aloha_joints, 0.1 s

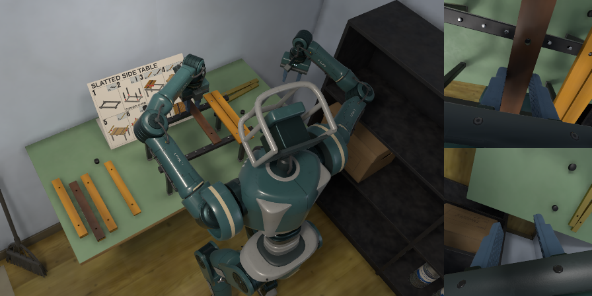R joints 83 71 -59 99 -89 114 -98, 422 -407 273, 1 -1 -100, 82 58 0, 42. L joints 116 11 -106 75 -62 89 58, 494 25 284, -1 1 -100, -3 -100 -1, 31. Torso joints 367. Base. Camera -361 558 1416, 45 -37 -81, -55 -83 7
[2.033, 0.199, -1.845, 1.309, -1.090, 1.546, 1.005, 0.28, 1.442, 1.232, -1.026, 1.724, -1.557, 1.992, -1.703, 0.39, 0.367, 0.000, 0.000, 0.000]

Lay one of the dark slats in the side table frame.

[1.994, 0.056, -1.832, 1.216, -1.093, 1.521, 1.050, 0.00, 1.442, 1.232, -1.026, 1.724, -1.557, 1.991, -1.703, 0.39, 0.367, 0.000, 0.000, 0.000]
